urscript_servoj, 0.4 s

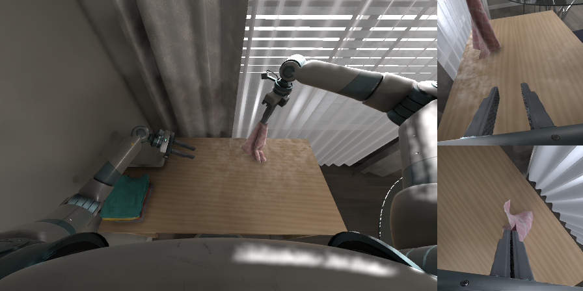R joints 84 43 -89 96 89 -81 11, 643 -225 1078, 1 13 -99, 67 -74 -9, 2. L joints 21 34 -26 94 -90 75 -69, 545 138 937, 0 -82 -57, -100 0 0, 40. Torso joints 877. Base. Head 0 54. Camera 129 0 1591, 58 0 -82, 0 -100 0
servoj([1.4663, 0.7457, -1.5592, 1.6675, 1.5524, -1.4055, 0.1845]) # right
rq_move(251) # right
servoj([0.3651, 0.6019, -0.4618, 1.6466, -1.5678, 1.3149, -1.2042]) # left
rq_move(175) # left
set_torso([0.877])
set_base([0.000, 0.000, 0.0000])
set_head([-0.0023, 0.9507])

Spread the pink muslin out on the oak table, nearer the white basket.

servoj([1.5871, 0.7492, -1.4909, 1.7093, 1.7159, -1.4826, -0.0802]) # right
rq_move(252) # right
servoj([0.3684, 0.6056, -0.4602, 1.6578, -1.5668, 1.3178, -1.1917]) # left
set_torso([0.872])
set_base([0.000, 0.000, -0.0003])
